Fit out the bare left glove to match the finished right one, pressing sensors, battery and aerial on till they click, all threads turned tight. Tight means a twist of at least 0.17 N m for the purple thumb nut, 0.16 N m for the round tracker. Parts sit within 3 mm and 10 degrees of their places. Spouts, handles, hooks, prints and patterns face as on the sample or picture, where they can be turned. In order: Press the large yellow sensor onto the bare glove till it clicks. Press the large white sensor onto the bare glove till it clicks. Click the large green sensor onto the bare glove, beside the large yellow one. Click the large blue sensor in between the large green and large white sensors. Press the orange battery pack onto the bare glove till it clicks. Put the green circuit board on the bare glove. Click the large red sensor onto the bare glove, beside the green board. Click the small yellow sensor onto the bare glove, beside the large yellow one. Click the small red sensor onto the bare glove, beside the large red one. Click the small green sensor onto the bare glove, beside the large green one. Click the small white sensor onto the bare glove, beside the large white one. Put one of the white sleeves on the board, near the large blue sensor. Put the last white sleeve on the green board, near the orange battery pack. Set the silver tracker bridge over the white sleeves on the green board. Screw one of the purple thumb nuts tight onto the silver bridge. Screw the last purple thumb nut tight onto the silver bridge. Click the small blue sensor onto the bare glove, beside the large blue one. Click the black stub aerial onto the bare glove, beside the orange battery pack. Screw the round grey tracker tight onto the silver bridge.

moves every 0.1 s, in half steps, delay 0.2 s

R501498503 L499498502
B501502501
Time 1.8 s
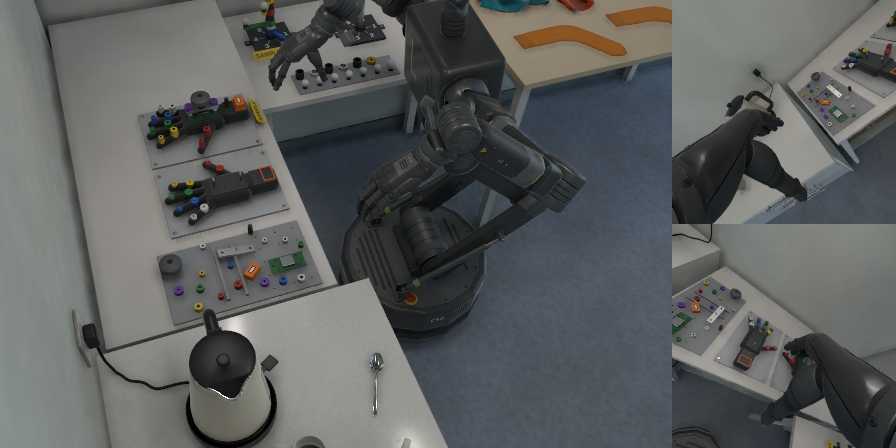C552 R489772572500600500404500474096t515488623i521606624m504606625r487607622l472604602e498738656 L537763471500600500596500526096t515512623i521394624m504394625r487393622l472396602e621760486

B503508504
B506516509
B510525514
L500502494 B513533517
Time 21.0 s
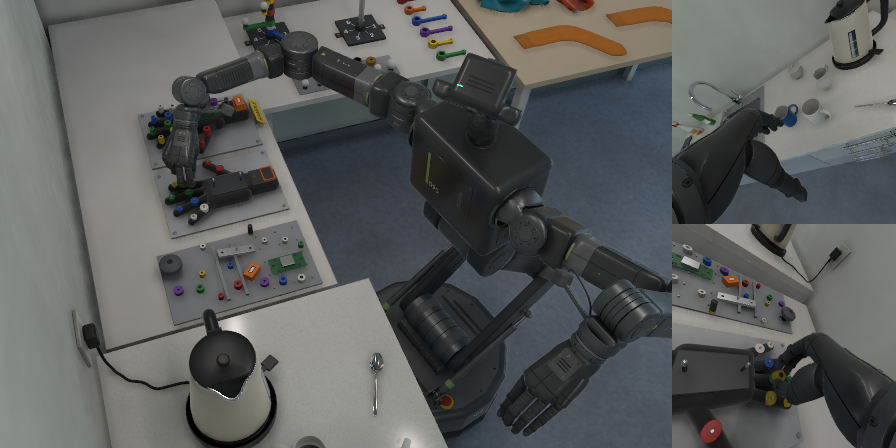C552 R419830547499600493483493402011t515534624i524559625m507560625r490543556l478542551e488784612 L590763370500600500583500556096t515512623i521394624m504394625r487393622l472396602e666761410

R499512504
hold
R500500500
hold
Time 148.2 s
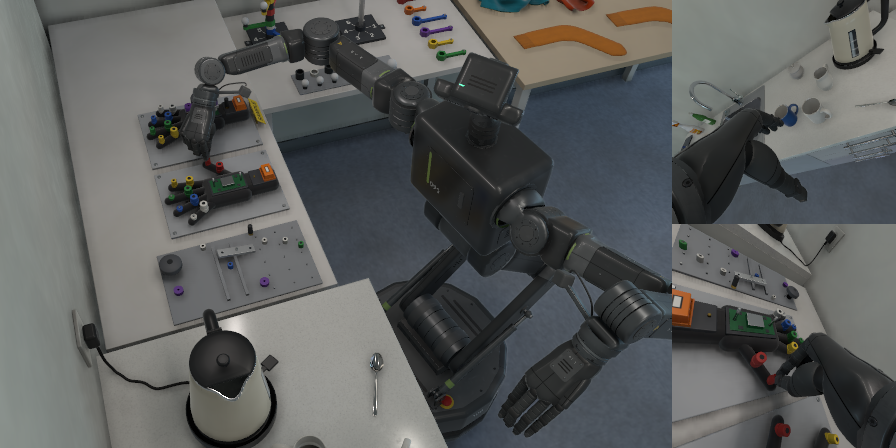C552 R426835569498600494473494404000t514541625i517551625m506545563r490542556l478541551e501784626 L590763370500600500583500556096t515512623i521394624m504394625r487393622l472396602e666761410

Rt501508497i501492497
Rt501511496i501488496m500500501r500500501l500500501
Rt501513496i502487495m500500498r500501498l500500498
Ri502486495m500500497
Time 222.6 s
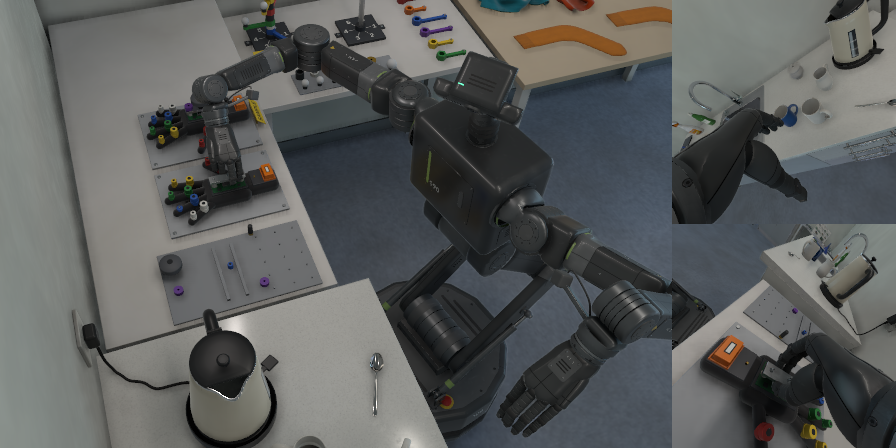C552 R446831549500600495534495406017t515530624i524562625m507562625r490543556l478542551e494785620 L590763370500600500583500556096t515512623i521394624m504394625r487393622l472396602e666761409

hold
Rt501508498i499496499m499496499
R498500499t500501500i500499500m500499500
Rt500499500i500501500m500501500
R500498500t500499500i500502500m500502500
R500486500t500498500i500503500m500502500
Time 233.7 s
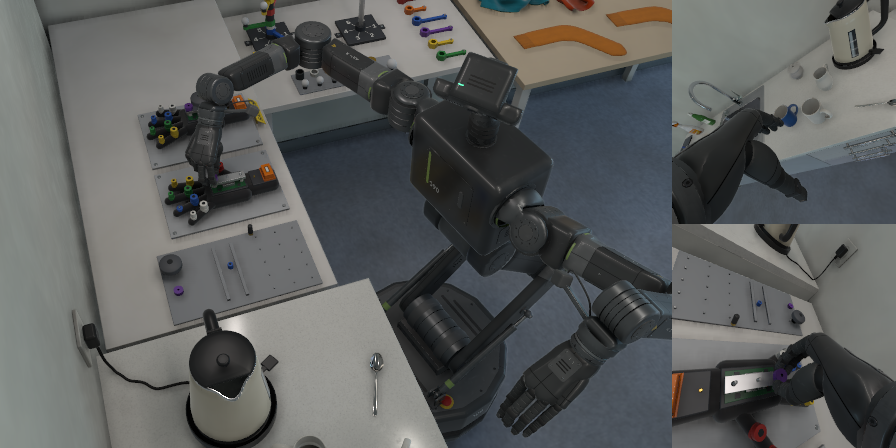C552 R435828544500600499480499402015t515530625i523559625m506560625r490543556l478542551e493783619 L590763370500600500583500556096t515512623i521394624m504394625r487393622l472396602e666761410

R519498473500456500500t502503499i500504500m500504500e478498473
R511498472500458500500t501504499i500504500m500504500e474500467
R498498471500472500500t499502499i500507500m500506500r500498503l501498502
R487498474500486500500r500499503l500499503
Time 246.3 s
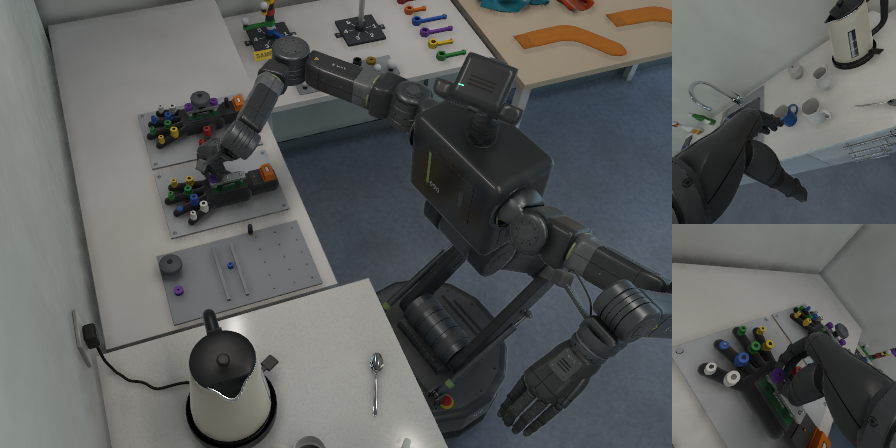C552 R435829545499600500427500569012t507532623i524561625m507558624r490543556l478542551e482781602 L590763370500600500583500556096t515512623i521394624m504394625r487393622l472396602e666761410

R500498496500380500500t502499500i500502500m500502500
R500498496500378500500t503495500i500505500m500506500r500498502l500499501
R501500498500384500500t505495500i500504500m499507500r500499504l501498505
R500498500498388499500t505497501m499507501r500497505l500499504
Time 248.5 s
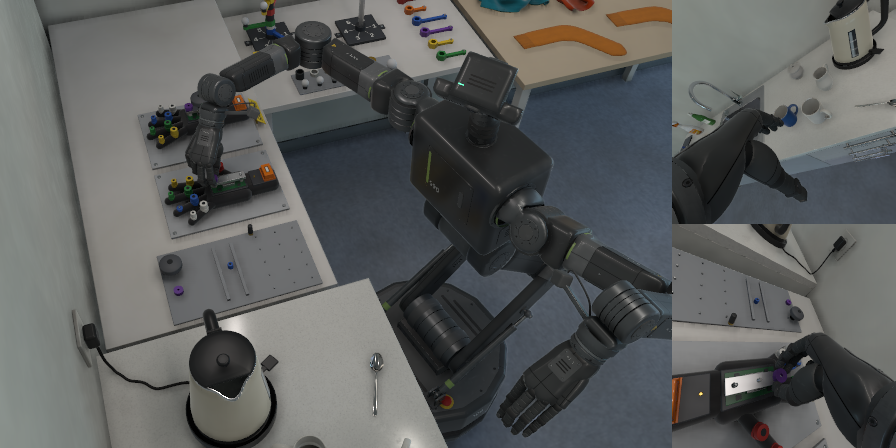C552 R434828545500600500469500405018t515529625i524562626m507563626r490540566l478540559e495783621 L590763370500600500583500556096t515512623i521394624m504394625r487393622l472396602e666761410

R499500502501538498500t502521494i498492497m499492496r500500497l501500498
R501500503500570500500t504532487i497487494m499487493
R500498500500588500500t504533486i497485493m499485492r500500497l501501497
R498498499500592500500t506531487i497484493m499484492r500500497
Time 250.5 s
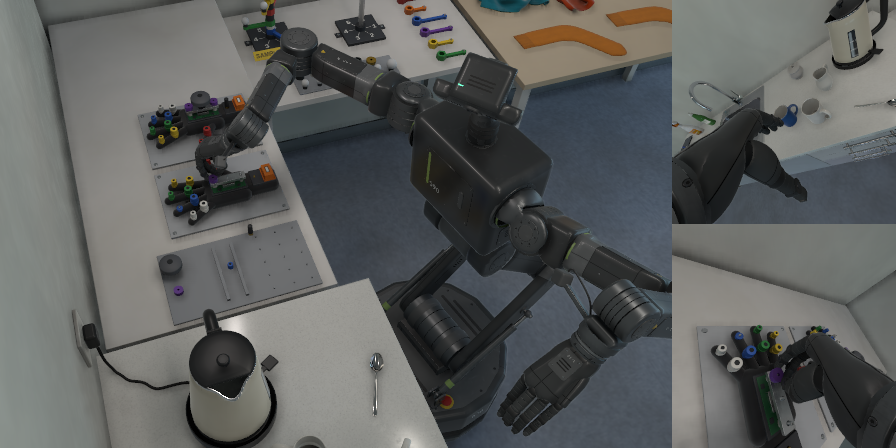C552 R435828546500600500407500538000t506541621i525561626m506551621r490541559l478540553e487780610 L590763370500600500583500556096t515512623i521394624m504394625r487393622l472396602e666761410

R499498491500386500500t511487503i499506500m500513503
R501500498500388500500t506494501i500503500m500503501r500500502l501500502
R499498502498394499500t500499500i500500501m500499500r500500501
R499498502498402499500t498502500i500499500l500500502
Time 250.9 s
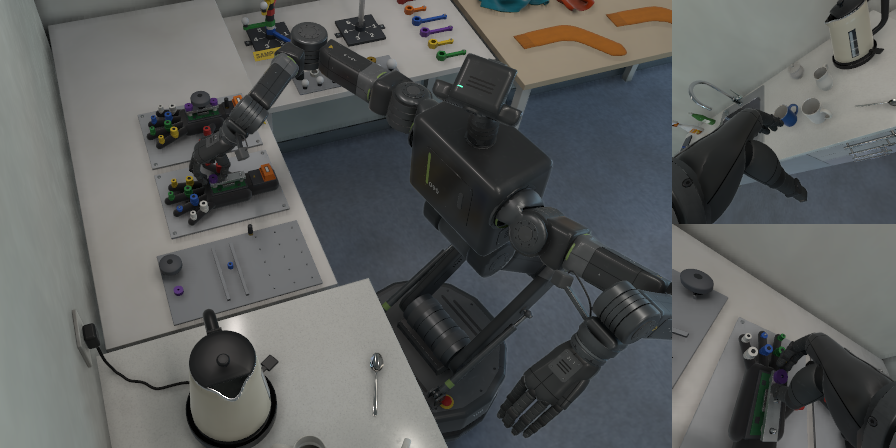C552 R434829544500600501404501472030t517524625i524568625m506570626r490540565l478540557e495782621 L590763369500600500583500556096t515512623i521394624m504394625r487393622l472396602e666761410

R497498501497418501500
R498498499497452501500t499502500
Rl501499501
hold
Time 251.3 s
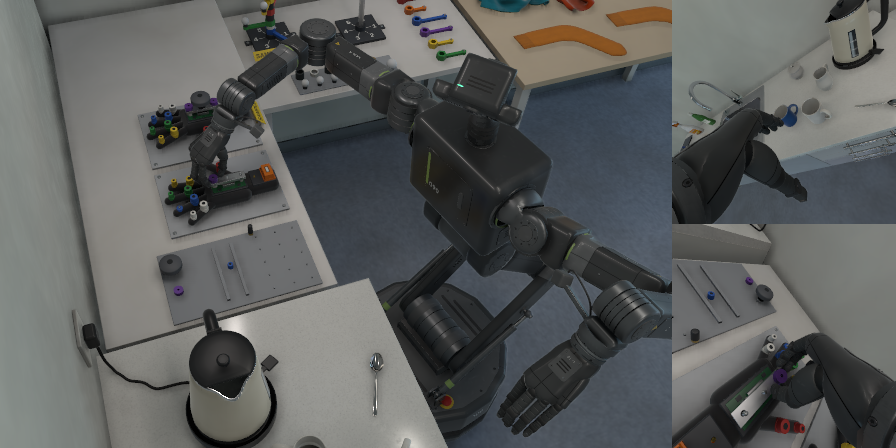C552 R434828545500600500432500427027t516526625i524567625m507568625r490540566l478540559e498783624 L590763370500600500583500556096t515512623i521394624m504394625r487393622l472396602e666761410

hold
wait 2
R500502500
hold
hold
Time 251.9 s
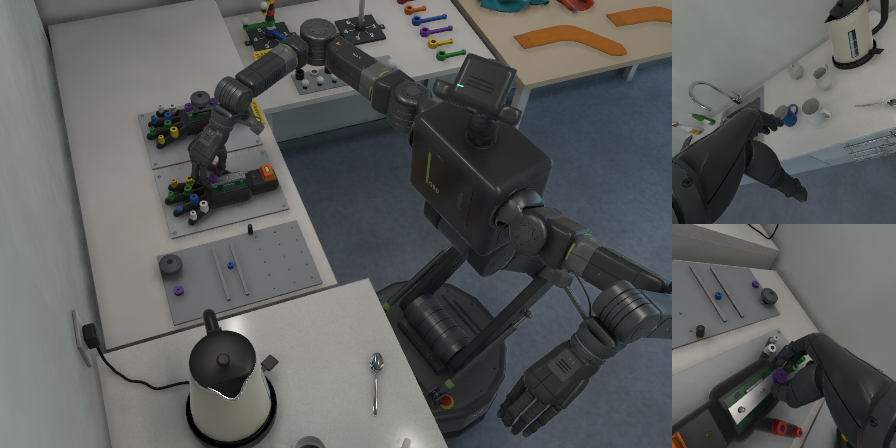C552 R434828545500600500432500426026t515526625i524567625m507568625r490540566l479539560e498783624 L590763370500600500583500556096t515512623i521394624m504394625r487393622l472396602e666761410

hold
hold
Rt500505500i500496500m500496500
R500500500500504500500m500495500
R500500500500506500500t500505500i500495500m500495500
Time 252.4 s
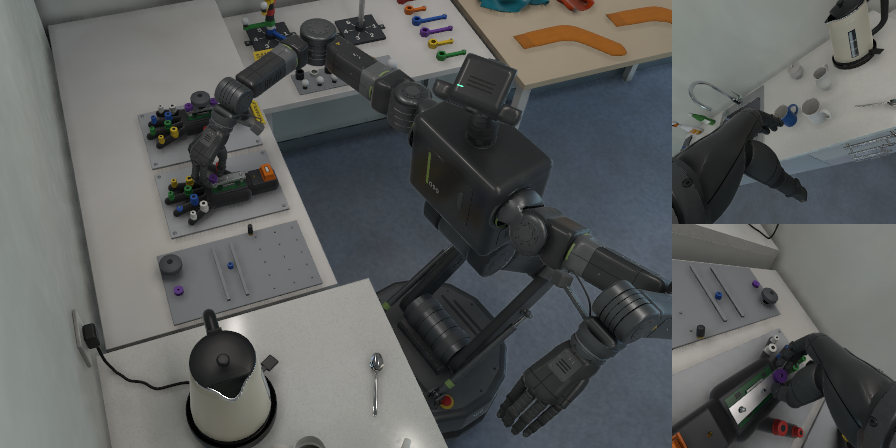C552 R434828545500600500432500426024t515527625i524566625m507567625r490540566l479539560e498783624 L590763370500600500583500556096t515512623i521394624m504394625r487393622l472396602e666761410

R500500500500506500500t500505500i500495500m500495500
R500500500500504500500t500500499i500495500m499500500
R500500500500510500500t500502499i500499500m500498499
R499500502500538500500t501515496i499495498m500493497r500501499l500501499
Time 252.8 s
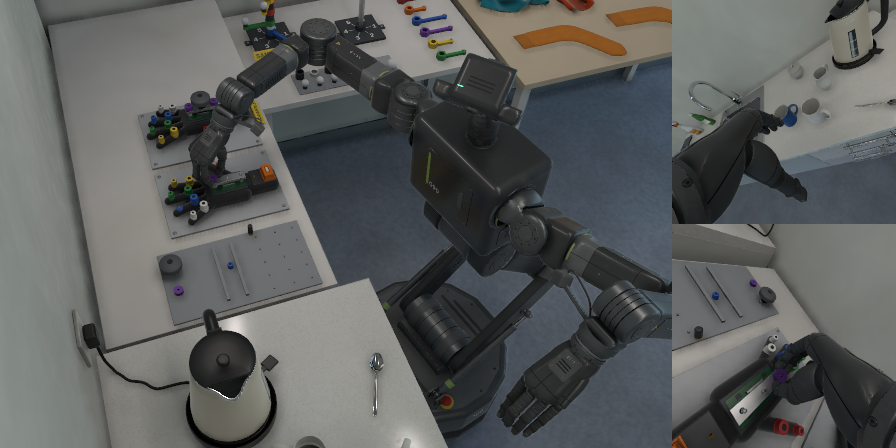C552 R435828545500600500430500429017t515530625i524561626m506563626r490540566l479539560e498783624 L590763370500600500583500556096t515512623i521394624m504394625r487393622l472396602e666761410

R499500502500570500500t503527491i498490496m500487495r500500497l500500497e490492492
R500500500500592500500t503525491i498489496l501500497
R498500499500606500500t505523491m499487494r500500497l501500497
R496500500500614500500t508527489i497487495m498484492r500500497l501501497
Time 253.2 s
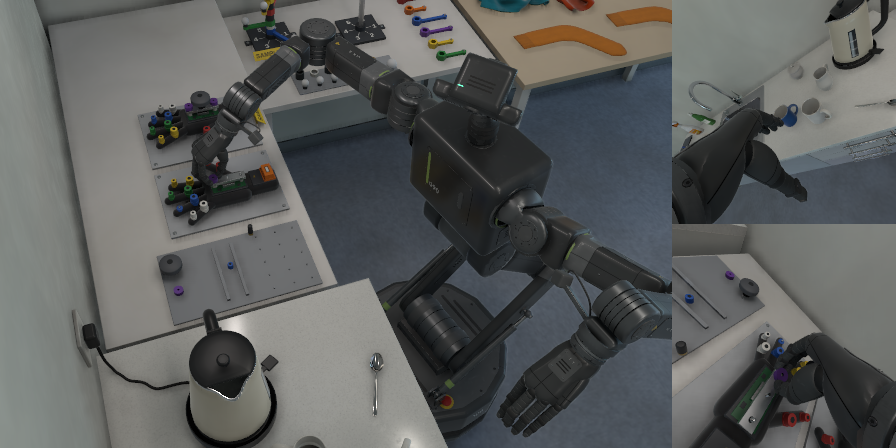C552 R435829545500600500408500461013t511534624i525560625m507563626r490540564l479539557e497782623 L590763370500600500583500556096t515512623i521394624m504394625r487393622l472396602e666761410

R495498502500620500500t512530487i496487494m498481491r500500497e440488426
R496498505500622500500t516531486i496487494m498479490r500500497l500500498
R499498504501622498500t519531486r500501497l500500498
R501498503503606499500t521530486i497486494m500486493l500500498e450494411
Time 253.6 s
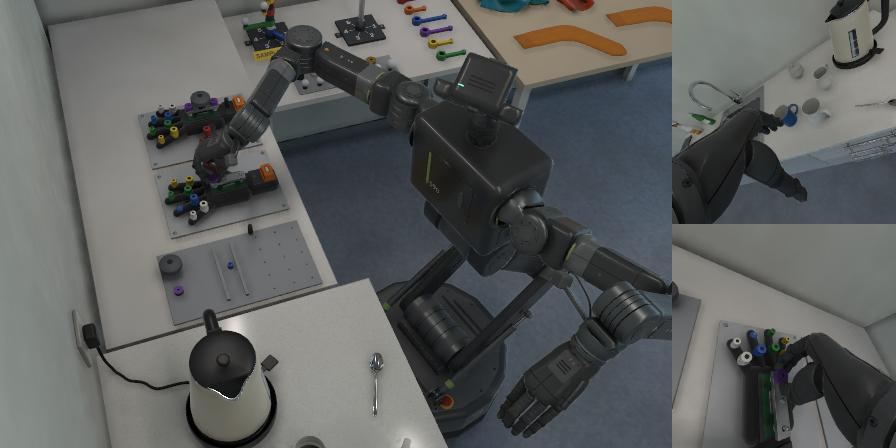C552 R434829544500600499407500537008t504536622i524559624m505560625r490540560l479540554e486780610 L590763369500600500583500556096t515512623i521394624m504394625r487393622l472396602e666761409

R500496494500562500500t514528488i497485495r500501498l500501498
hold
R495496490i498484494m499493497r500501499l500501499
Rt513522490i498483494m499491497l500501499
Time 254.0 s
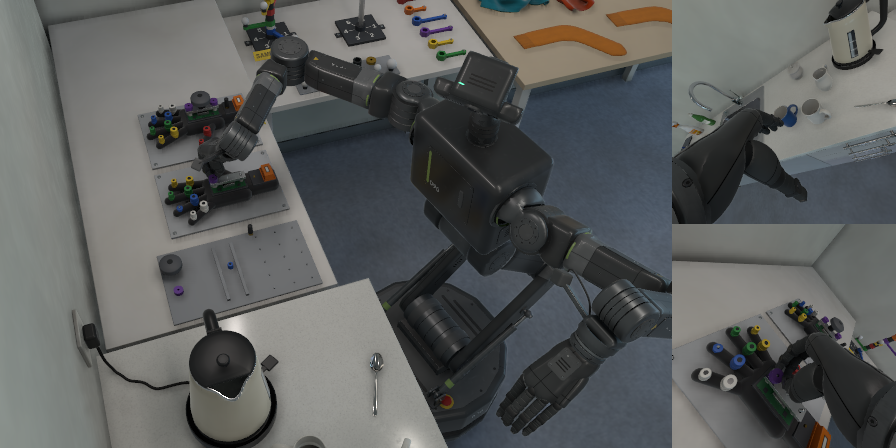C552 R435829546500600500436499577000t505545620i522559625m506553621r490541557l479541552e481780599 L590763370500600500583500555096t515512623i521394624m504394625r487393622l472396602e665761409

Rm500490496
Rt512516493i497488495m500494497r499500501l500500501
R496498488498492499500t510498500i499500498m500505500r500499504l501498503
R496498488498464499500t510482504i500510500m500514502r500499508l501498505
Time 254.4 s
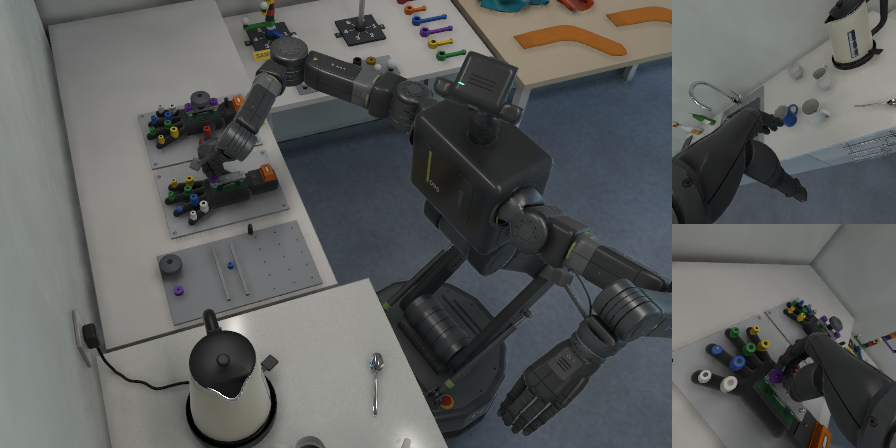C552 R435829546500600501436499577000t505544620i523558625m506554623r490541557l478541551e481780599 L590763370500600500583500556096t515512623i521394624m504394625r487393622l472396602e666761410

R496498488498428499500t510478504i501512500m501515502r500499507l500498507
R498498489498404499500t512476505i501510501
R498498493498398499500t512485502r500500502l500500503
R500500500498396499500t502497500i500501500
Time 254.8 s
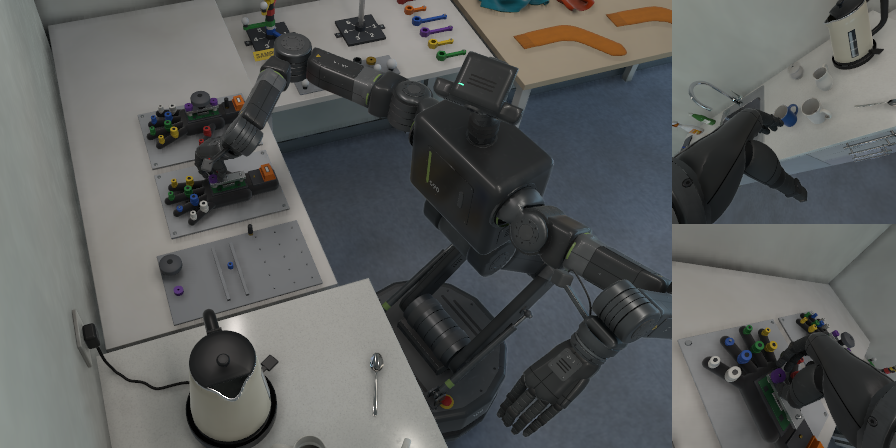C552 R434829544500600500412500547031t514524624i524570625m507570625r490540565l478539559e485780607 L590763370500600500583500556096t515512623i521394624m504394625r487393622l472396602e666761410

R501498503498400499500t498503500i500499500
R501488503500426500500t497505500
R499474497499458502500t498503500
R494468470497476501500
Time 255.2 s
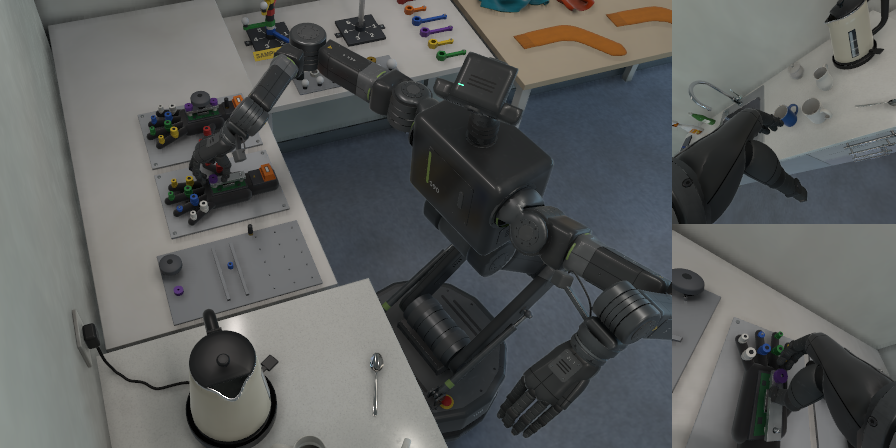C552 R435828545501600501401501487034t516522625i524570626m507571625r490540566l479539559e494782619 L590763370500600500583500556096t515512623i521394624m504394625r487393622l472396602e666761409

R489472438498478499500e472484468
R483480408500476500500
R479490392499474502500
R479498387499474502500
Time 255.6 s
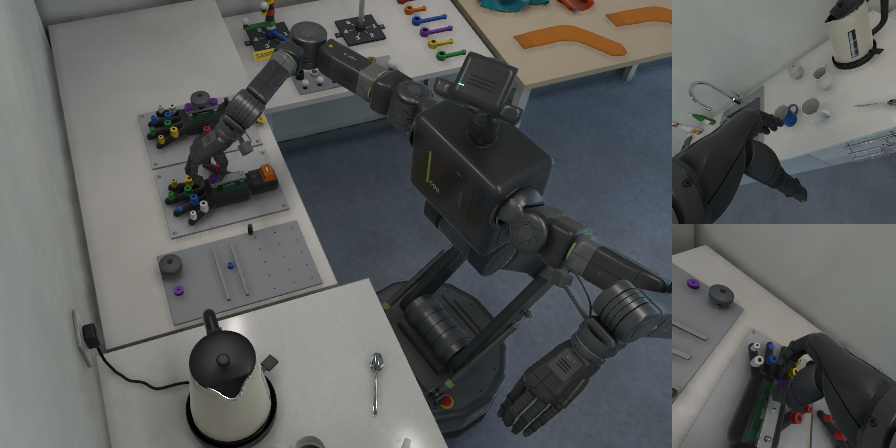C552 R433823535500600500404500470032t515523625i524570626m507571625r490540566l479539559e489779614 L590763370500600500583500556096t515512623i521394624m504394625r487393622l472396602e666761410

R477500385498474499500
R477498385500474500500
R479500385499474502500
R479502387499474502500e469494407
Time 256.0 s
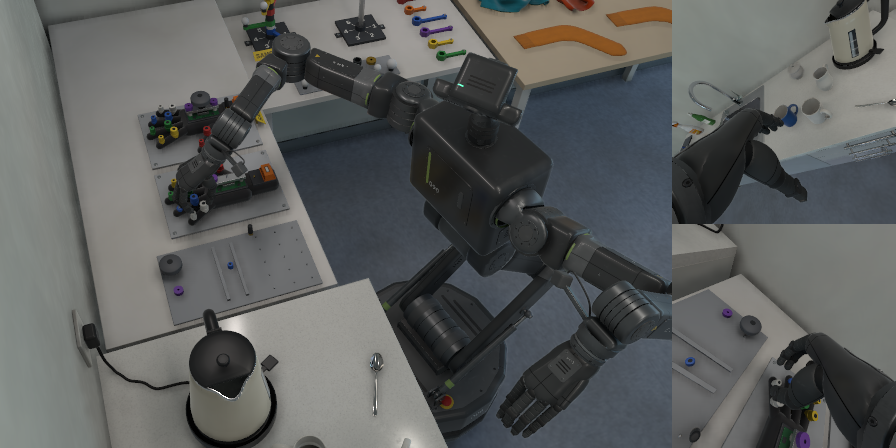C552 R428823512500600500411500454032t515523625i524570626m507571625r490540566l479539559e480778597 L590763370500600500583500556096t515512623i521394624m504394625r487393622l472396602e666761410

R479506387497476501500
R479514387497476501500
R481528392497474501500
R482542406499474502500
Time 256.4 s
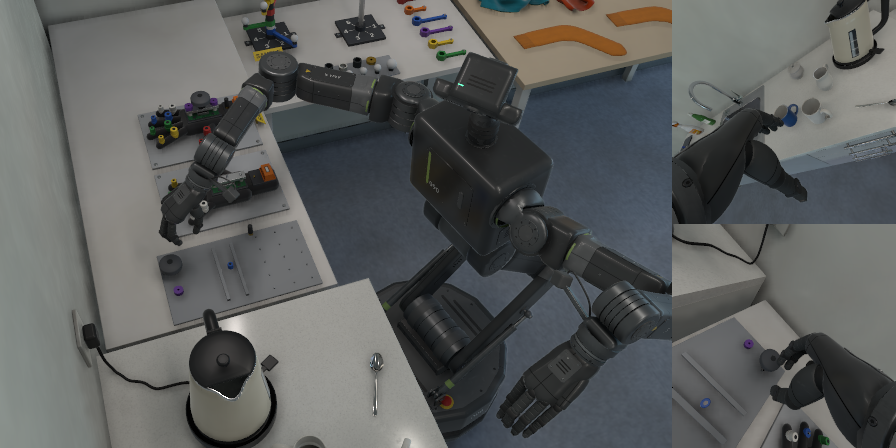C552 R424824489500600500420500439032t515523625i524570626m507571625r490540566l479539559e474778577 L590763369500600500583500556096t515512623i521394624m504394625r487393622l472396602e666761410

R485554422499474502500
R489560449499476502500
R492560471497474501500
R495548492497478501500
